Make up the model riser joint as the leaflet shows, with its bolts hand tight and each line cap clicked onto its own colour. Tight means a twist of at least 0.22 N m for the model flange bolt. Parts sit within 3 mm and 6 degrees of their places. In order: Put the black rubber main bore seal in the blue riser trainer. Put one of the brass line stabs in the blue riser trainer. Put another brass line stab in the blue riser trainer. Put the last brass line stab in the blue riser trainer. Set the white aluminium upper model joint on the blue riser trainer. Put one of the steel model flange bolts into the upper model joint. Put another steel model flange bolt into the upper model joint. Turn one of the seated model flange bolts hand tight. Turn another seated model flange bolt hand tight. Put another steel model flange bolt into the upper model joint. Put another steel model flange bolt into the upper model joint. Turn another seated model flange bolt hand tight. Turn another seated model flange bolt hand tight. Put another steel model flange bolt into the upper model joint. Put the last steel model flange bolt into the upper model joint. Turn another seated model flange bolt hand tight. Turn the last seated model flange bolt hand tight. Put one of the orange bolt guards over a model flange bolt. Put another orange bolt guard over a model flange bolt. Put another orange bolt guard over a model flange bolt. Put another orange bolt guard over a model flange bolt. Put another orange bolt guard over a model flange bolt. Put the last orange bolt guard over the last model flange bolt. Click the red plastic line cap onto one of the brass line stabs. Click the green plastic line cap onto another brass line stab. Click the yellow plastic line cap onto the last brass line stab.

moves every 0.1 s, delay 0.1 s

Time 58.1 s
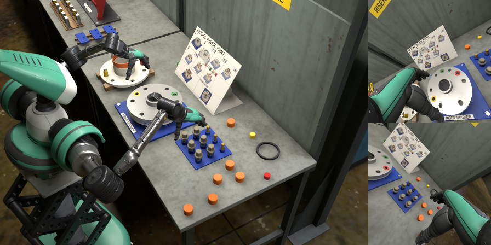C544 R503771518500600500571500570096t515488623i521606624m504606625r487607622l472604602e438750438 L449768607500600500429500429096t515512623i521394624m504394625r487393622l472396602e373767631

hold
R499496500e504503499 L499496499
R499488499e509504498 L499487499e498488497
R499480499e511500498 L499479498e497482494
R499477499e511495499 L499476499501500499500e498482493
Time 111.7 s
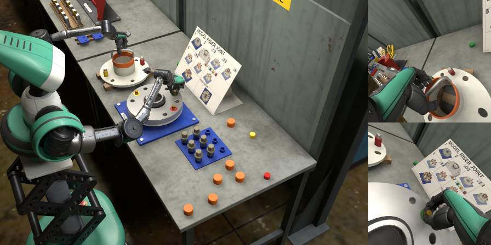C544 R489823637503600505552494585007t515535625i524558625m507557626r490543556l478541551e443791537 L416806706500600500473500404045t515483625i521423626m504423625r488423621l472421609e325767669

hold
hold
hold
Rt501509498i499496499m500495498 Lt500494500i500505500m500504501r500505500l500506500
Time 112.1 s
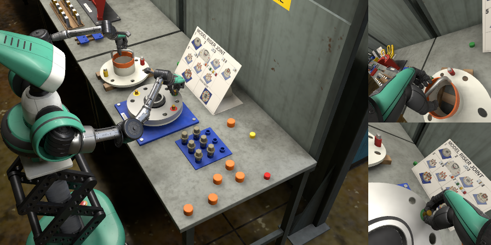C544 R489823637503600505552494585007t515535625i524558625m507557626r490543556l478541551e443791537 L417806706500600500473500404045t515483625i521423626m504423625r488423621l472421609e325767669

Rt500501500i500500501m500499500
Rt500499500i500501500m500501500 Li500505500m500505500l500505500
Rt500499500i500501500m500502500 Lt500495500i500505500m500506500r500504500l500505500
Rt500499499i500502499m500503499 Lt500495500i500505500m500506500r500504500l500505500
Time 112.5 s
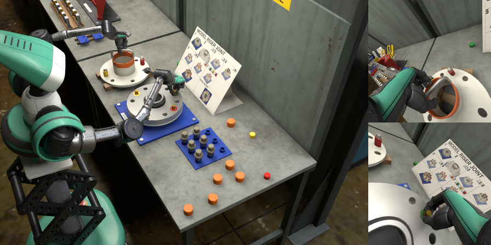C544 R489823637503600505552494585010t515533625i524559626m507557626r490543556l478541551e443791537 L417806706500600500473500404035t515478625i521428626m504427626r488427621l472426609e325767669

Rt500498500i500503500m500503500 Lt500495500i500506500m500505500r500504500l500505500
Rt500492499i500509499m500510499r500498504l500499501 Lt500495500i500506500m500506500r500504500l500505500
Rt500487499i500511500m500512500l501498505 Lt500495500i500506500m500505500r500504500l500505500
Rt500487499i500507500m500509500r500498507l500499504 Lt500495500i500506500m500505500r500504500l500505500
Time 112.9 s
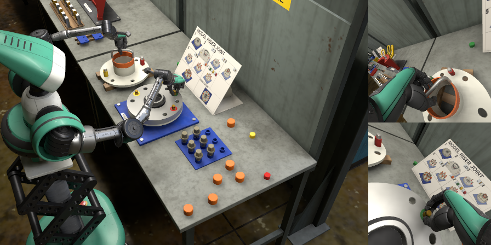C544 R489823637503600505552494585016t515532625i524563625m507562626r490543556l478541551e443791537 L417806706500600500473500404023t515472625i521435626m504434625r488432621l472432609e325767669

Rt500490499m500503500l500499503 Lt500495500i500506500m500506500r500504500l500505500
Rl500500502 Lt500495500i500506500m500506500r500504500l500505500
Rr500500502 Lt500495500i500501500m500506500r500504500l500505500
Rt499499501r500500502l501500502 Lt500494500i500500499m500506500r500504500l500505500
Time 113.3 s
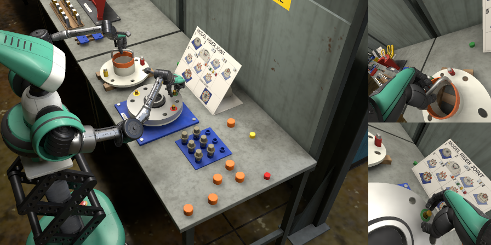C544 R489823637503600505552494585037t515519623i524570625m507571625r490541563l478539556e443791537 L417806706500600500473500404010t515466625i521440626m504442626r488437621l472439609e325767669

Rt499501501 Lt500494500m500506500r500504500l501505500
Rt499502501r500500502l500500502 Lt500494498i499507498m500502499r500507500l501506500
Rt499503501 Lt501483493i499514496m500505497r500509500
Rt500503500 Lt503472486i499520493m501508494
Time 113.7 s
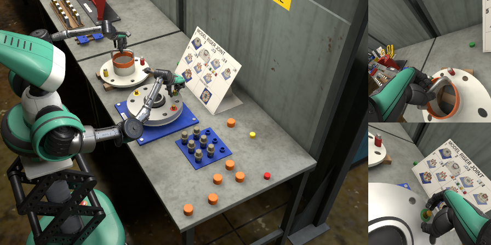C544 R489823637503600505552494585037t515519624i524570625m507570625r490541565l479539558e443791537 L417806706500600500473500404005t516462625i521440626m504445627r488443621l472445609e325767669

Rt500504500 Lt503470485i499520492m501509495
Rt500504500 Li498520492m501509495r500505498l500501500
R500500499500500500500t500504500 Lr501505497
R500498499 Lr501506497
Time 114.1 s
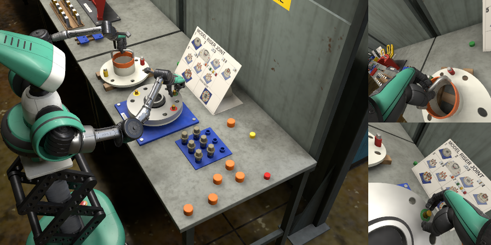C544 R489823637503600505552494585034t515522624i524570625m507570625r490541566l478540559e443791537 L416807706500600500473500404000t517459623i520443625m505447625r487448622l473448609e325768669

R500494499t500503500
R501488498t500501500
R501483495t500499500
R504482487 L500492500t501473487m500506497r501504498
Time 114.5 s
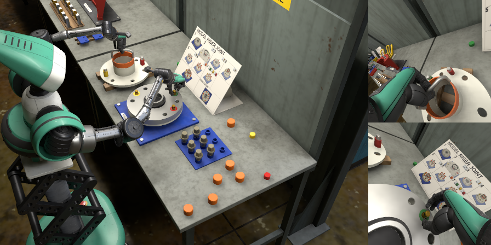C544 R489820637503600505552494585031t515525625i524570625m507570625r490541566l478540559e444790537 L417807706500600500473500404000t517459623i516445625m505448624r488449621l473449609e325768669

R508485475 L500488500
R511490465499500501500 L500481500
R512492461 L500472499t503472486r500503498
R511492460 L501460496
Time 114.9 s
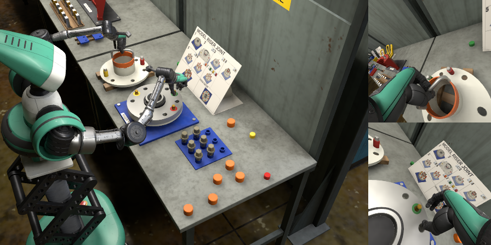C544 R492815628503600504552495585032t515523625i524570625m507570625r490541566l478540559e447792530 L417807706499600499473499404000t517459623i516444625m504448625r488449622l473449609e325767669

R511492459 L501446493501501499500
R511494458499500501500 L504444488501503500500
R512494459 L507449484501505500500
R512495460 L511459478500508500500
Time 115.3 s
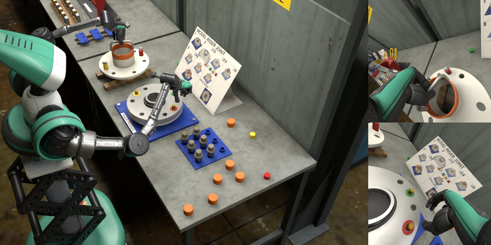C544 R497812612503600504552495585032t515523625i524570625m507570625r490541566l478540559e451795517 L418790705500600500472500404000t518458623i516443626m504448625r487450621l473449609e328765669

R512495461e505500471 L513463474501509500500
R511495460499500501500 L515467469501510500500
R511494459 L517471466500511499500
R511495460 L517477465500512499500e511495500
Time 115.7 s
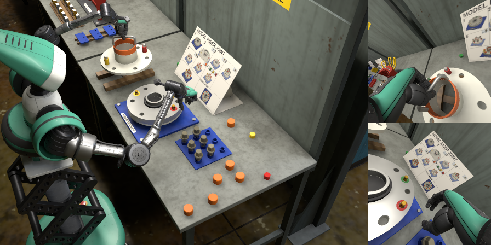C544 R503810596502600503552497585032t515523625i524570625m507570625r490541566l478540559e453795505 L423778695499600500460500408000t519458623i516443626m504448625r488450620l473449609e333762669

R512495460 L518481464500512499500e513493499
R512495460499500501500 L519484464500512500500e513497499
R512492461 L519485464501513500500e516494498
R510497460499500501500 L518490463501513500500e516497498
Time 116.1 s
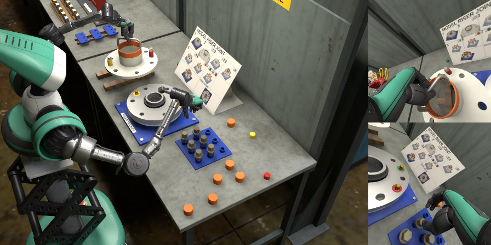C544 R508808580502600502552497585032t515523625i524570625m507570625r490541566l478540559e453795494 L432773681500600499444500417000t519458623i516443626m504448625r488450620l473449609e339760669

R511494460 L518490463500513499500e515498498
R511495460499500500500 L518491463500512499500e515500498
R511496461 L518492463500512500500e518499497
R511494461499500501500 L519491463500513500500e519498496
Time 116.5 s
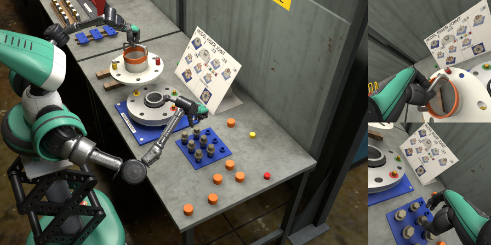C544 R513807564501600501552499585032t515523625i524570625m507570625r490541566l478540559e452795484 L440773666500600500430500429000t519458623i516443626m504448625r488450620l473449609e346760668

R511496460 L518491463500513499500e520498495
R510497460 L518492463500513499500e518498495
R510498460 L518492463500512499500e519496494
R510498464499500500500 L518492464500512500500e520497493
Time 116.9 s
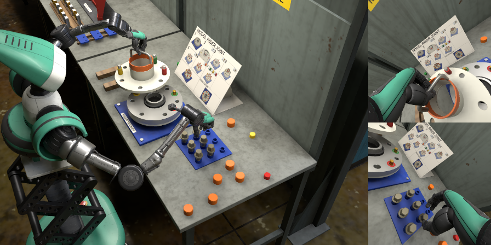C544 R518805548500600500552500586032t515523625i524570625m507570625r490541566l478540559e450793476 L449774651500600500417500444000t519458623i516443626m504448625r488450620l473449609e354760666

R508501470 L518493464500513500500e521499492
R505501479 L518495464500513499500e522501491
R502502486 L518496464500512499500e520501491
R500501492 L516496467500511499500e518499491
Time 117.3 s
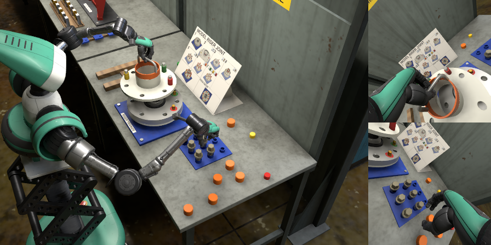C544 R522806535500600499552500586032t515523625i524570625m507570625r490541566l478540559e449791470 L457774637500600500408499460000t519458623i516443626m504448625r488450620l473449609e364760663

L512495472500509499500e514498492
L507496480501507500500e510499494
R497498499500500500500 L504496488500504499500e505500497
R497499500 L501495495500502499500e502501499
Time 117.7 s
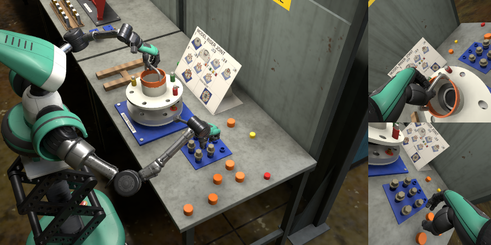C544 R523806533500600499552500586032t515523625i524570625m507570625r490541566l478540559e448791470 L463777625499600500404499473000t519458623i516443626m504448625r487450621l473449609e371760659

Le500499500
R498498499
hold
hold
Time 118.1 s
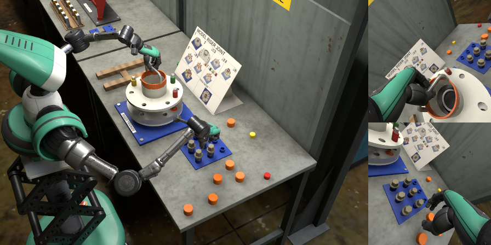C544 R523807534500600499552501586032t515523625i524570625m507570625r490541566l478540559e448791470 L464778624500600500403500475000t519458623i516443626m504448625r488450620l473449609e371761659

hold
hold
hold
hold
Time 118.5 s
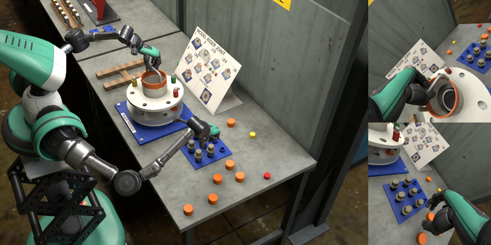C544 R523807534500600499552501586032t515523625i524570625m507570625r490541566l478540559e448791470 L464778624500600500403500475000t519458623i516443626m504448625r488450620l473449609e371761659

hold
R498498499
L497490498
R497497498 L496489498
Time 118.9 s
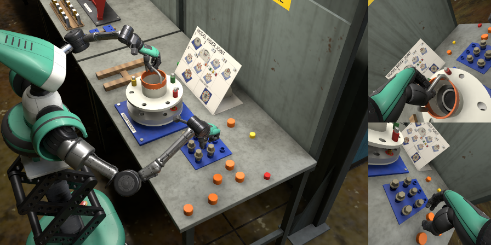C544 R523807534500600499552501586032t515523625i524570625m507570625r490541566l478540559e448791470 L464778624500600500403500475000t519458623i516443626m504448625r488450620l473449609e371761659

hold
L497490498
hold
hold
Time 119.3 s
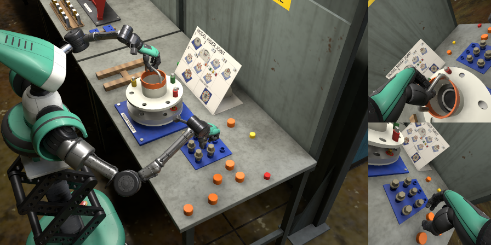C544 R522806533500600499552501586032t515523625i524570625m507570625r490541566l478540559e448791469 L464777624500600500403500475000t519458623i516443626m504448625r488450620l473449609e371761659

L498492499
L498494498500502499500
L497496498500504499500e495500503
L497497498500504500500e496500502
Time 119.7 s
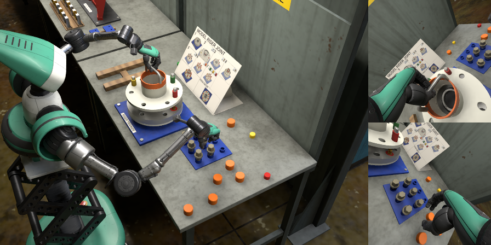C544 R522806533500600499552501586032t515523625i524570625m507570625r490541566l478540559e448791469 L464778624500600500403500476000t519458623i516443626m504448625r488450620l473449609e371761659

L497496498501504500500e498501501
L497496498500504499500e497501502
L497496498500504499500e495501503
L497496499500504500500e498501501
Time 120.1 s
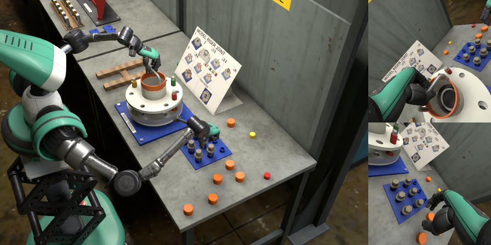C544 R522806533500600499552501586032t515523625i524570625m507570625r490541566l478540559e448791469 L463780624500600500402500482000t519458623i516443626m504448625r488450620l473449609e370763660

L497496498500504500500e496501502
L497497498500503499500e498501501
L498497498500502499500e498501501
L498496499e498500501
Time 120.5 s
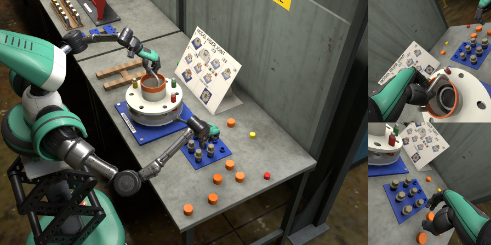C544 R522806533500600499552501586032t515523625i524570625m507570625r490541566l478540559e448791469 L463783624500600500401500487000t519458623i516443626m504448625r488450620l473449609e368764661

L497496498e498500501
L498496498e500500500
L498496498e500500500
L498497498e499500501
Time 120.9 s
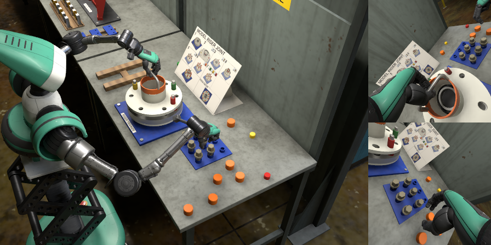C544 R522806533500600499552501586032t515523625i524570625m507570625r490541566l478540559e448791469 L463785623500600500401500488000t519458623i516443626m504448625r488450620l473449609e368765661

R498498499 L498497498e499500501
L499496498e500500500
L498496498e499500500
L498496498e498499501
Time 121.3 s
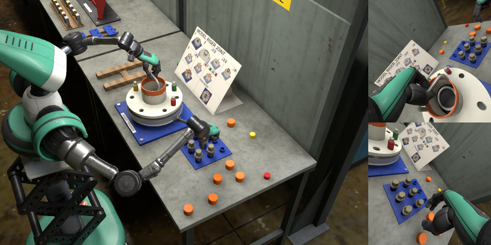C544 R523806534500600499552501586032t515523625i524570625m507570625r490541566l478540559e448791469 L463788623500600499401500488000t519458623i516443626m504448625r488450620l473449609e368766661

L498497498e500500500
L498497498
L498496497
L498497498
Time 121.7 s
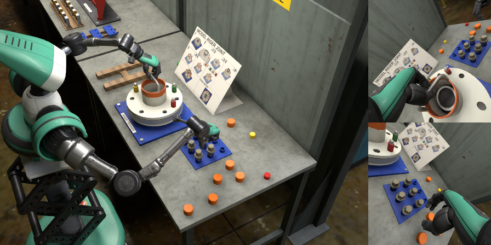C544 R522806534500600499552501586032t515523625i524570625m507570625r490541566l478540559e448791469 L463790623500600500401500488000t519458623i516443626m504448625r488450620l473449609e367767661

L498497498
L498499498
L498500498
hold
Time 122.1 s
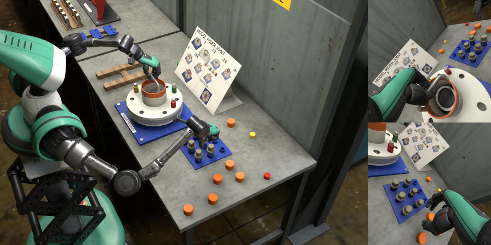C544 R522806533500600499552501586032t515523625i524570625m507570625r490541566l478540559e448791469 L463791623501600500401501488000t518457623i516443625m504448625r488450620l473449609e367768661

hold
Lt501478489i504518493m500505497
L499505498t500491496i502507498m500502499r500501500
L499504498t500501500i499500500m500499500r500499500
Lt499502500i497499500m500497501r500498500l500499500
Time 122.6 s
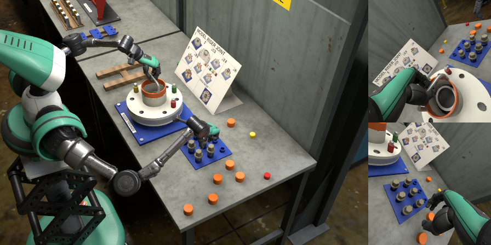C544 R522806534500600499552501586032t515523625i524570625m507570625r490541566l478540559e448791469 L463792623501600499401501488000t519456623i520443626m504450623r488451620l473449609e367768661

L498500499t499503501i498498500m500496501r500497500l500497500
Lt500503500i499498499m500496500r500497500l500496500
L499500500t500505500i499496499m500494500r500494500l500494500
L499499500t498511501i500490499m500493500r500492500l500487500
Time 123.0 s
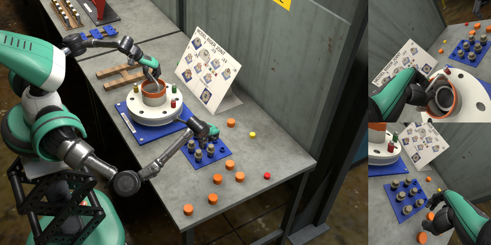C544 R522806533500600499552501586032t515523625i524570625m507570625r490541566l478540559e448791469 L463792623501600500401500488001t518459623i516440626m504446624r488448620l473446609e367768661

L500497500t497517501i501488500m500488501r500487501l500485500
L500494500t497518501i503487500m500484501r500484501l500483500
L500487500i503492501r500488501e501491500
L500481500i503497500m500492500r500490501l500492500
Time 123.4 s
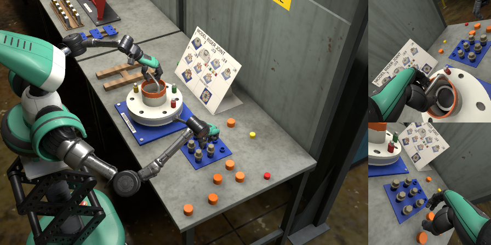C544 R522806533500600499552501586032t515523625i524570625m507570625r490541566l478540559e448791469 L463791623500600500401500488029t516475624i517428625m504433625r488434621l473430609e367768661

L500478500
L500479500i502500500
L499484500
L499489500
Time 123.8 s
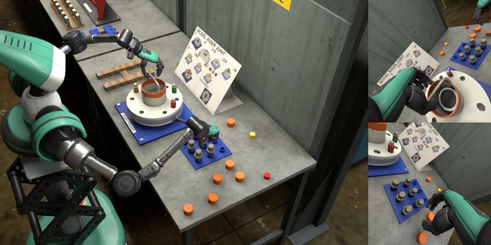C544 R522806533500600499552501586032t515523625i524570625m507570625r490541566l478540559e448791469 L463782623500600500401500488041t515481624i520425625m504425625r488425622l472422609e369764660

L500494500
hold
hold
hold
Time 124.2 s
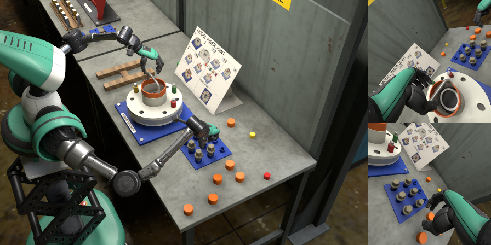C544 R522806533500600499552501586032t515523625i524570625m507570625r490541566l478540559e448791469 L463780623500600500401500488042t515482624i521425626m504425625r488424622l472422609e369763660

hold
L500500500
L501501501
L501502501
hold
L500500500
hold
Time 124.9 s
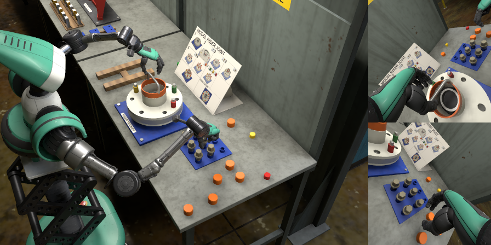C544 R522806533500600499552501586032t515523625i524570625m507570625r490541566l478540559e448791469 L463780623500600500401500488042t515482624i521425626m504425625r488424622l472422609e369763660

hold
Lt500501500i500499500
Lt500507501i499491501m500509497r500506498l500502500
Lt500518501i497480501m501524480r501520487l503516497
Lt500523500i495477499m502530459r502535464l506535481
Lt500523498i495480497m502521459r502529455l506535463
Lm501507476r502513464l505520457
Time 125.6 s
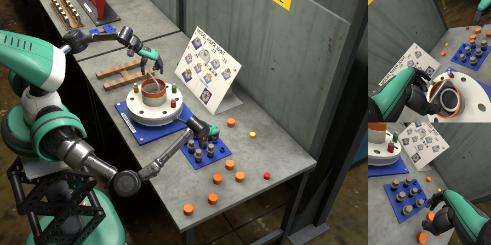C544 R522806533500600499552501586032t515523625i524570625m507570625r490541566l478540559e448791469 L463780623500600500401500488055t515498625i518406627m505450603r489447606l474442605e369763660

Lm501500489r501502483l502505473
Lm500500495r500500495l500500489
Lm500500496r500500498
Rt500499500i499502501 Lr500500498l500500498
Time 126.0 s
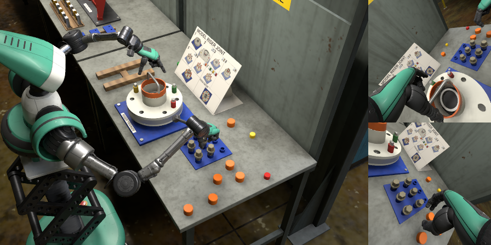C544 R522806533500600499552501586032t515523625i524570625m507570625r490541566l478540559e448791469 L463780623500600500401500488071t515512623i515395624m506456576r490461571l479462563e369763660

Rt500492501i498511502m499491494 Lr500500498
Rt500479502i496521502m498478478 Lr500500498l500500498
Rt501473500i496529498m499474459
Rt500473497i494523497m502483461
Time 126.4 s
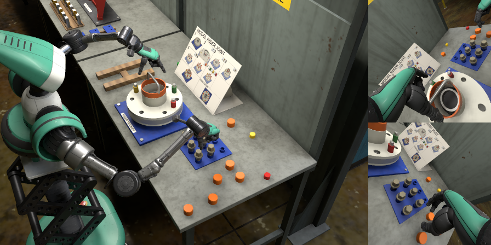C544 R522806533500600499552501586041t515514626i522582628m504559617r490541566l478540559e448791469 L463780623500600500401500488071t515512623i515395624m506457575r490461568l479462561e369763660

Ri495514496m501495476 Lr500499499l500499499
Rm500499491
Rm500501495 Lr500499499
Rm500501496
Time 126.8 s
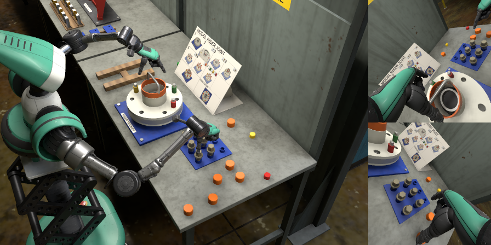C544 R522806533500600499552501586071t515488623i516605624m506543578r490541566l478540559e448791469 L463780623500600500401500488071t515512623i515395624m506457575r490460567l479461560e369763660

hold
hold
hold
hold
L505502492500501500500t500495501i500505501
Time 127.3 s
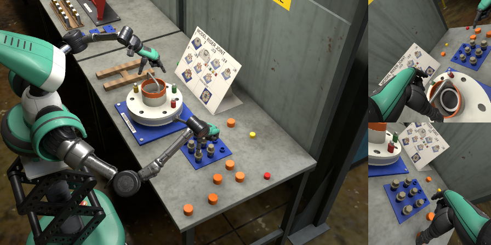C544 R522806533500600499552501586072t515488623i515606623m506544574r490541566l478540559e448791469 L463780623500600500401500488071t515512623i515395624m506457575r490460566l479461560e369763660

L512506483t500490501i500511501
L519514474501502500500t500489501i500511501
L523520468501503500500t500487500i500512500
L525524465500503500500t500488500i500513500e525505481
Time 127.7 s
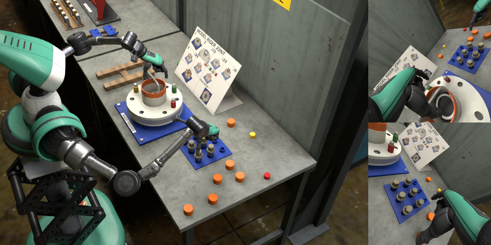C544 R522806533500600499552501586072t515488623i515606623m506544574r490541566l478540559e448791469 L469784615500600500400500491055t515501624i515406625m506457575r490460566l479461560e375764657

L525525466500503500500t500488500i500513500
L524525466t500487500i500513500
L524526466500502499500t500489500i500505500
L524526466500503499500t500492500i500505500
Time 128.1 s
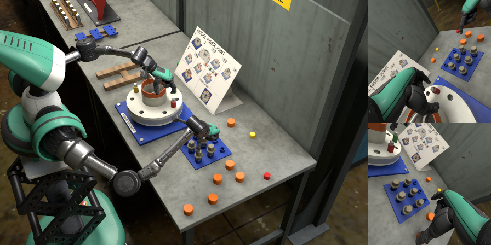C544 R522806533500600499552501586072t515488623i515606623m506544574r490541566l478540559e448791469 L480795600499600500400499494031t515486624i515423625m506457575r490460566l479461560e386766648

L524526466500503499500t500498500i500504500
L524526466500503499500t500498500e520507471
L524527467500503499500t500496499i500505499m500500499r500500499e519506469
L524527468500502499500t500499500i499500500m500499500
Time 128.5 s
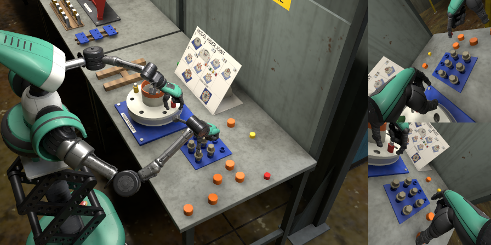C544 R522806533500600499552501586072t515488623i515606623m506544574r490541566l478540559e448791469 L490806586499600501400499499024t515481624i516427625m506457574r490460566l479461560e395770636

L523527468500502499500t500496500i500504500m500500499
L519525473500502499500t500501501i500499501m500500501e513502470
L514521480t500501500e509498477
L509514489500501499500e505500486
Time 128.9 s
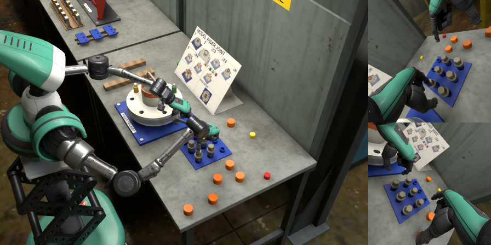C544 R522806533500600499552501586072t515488623i515606623m506544574r490541566l478540559e448791469 L499818573499600501400499502021t515478625i515428626m506457574r490460566l479461560e402773621

L504509494
hold
L501501500
hold
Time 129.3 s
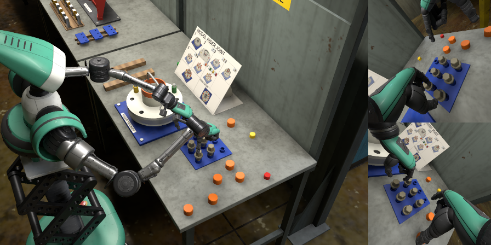C544 R522806533500600499552501586072t515488623i515606623m506544574r490541566l478540559e448791469 L501821571500600501400500503022t515480624i515427626m506457575r490460566l479461560e404773617

hold
hold
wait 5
L500507500
L500516500499500500500
